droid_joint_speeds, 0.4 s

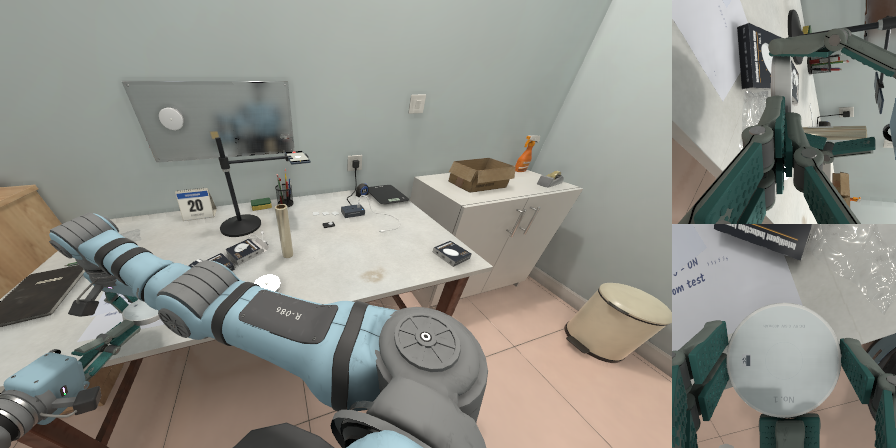R joints 80 -8 28 -7 -97 75, 610 -163 96, 19 -8 -98, -92 -36 -15, 81. L joints 44 -16 62 53 -65 17, 582 -108 102, 40 -88 -25, -5 -29 96, 0. Torso joints 192. Camera 64 -79 535, 41 -74 -53, -88 -48 0

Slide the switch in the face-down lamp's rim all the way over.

[0.01, 0.00, -0.01, 0.00, 0.00, 0.00, 0.41, 0.01, -0.01, -0.03, 0.00, 0.01, -0.01, 1.00, 0.000]
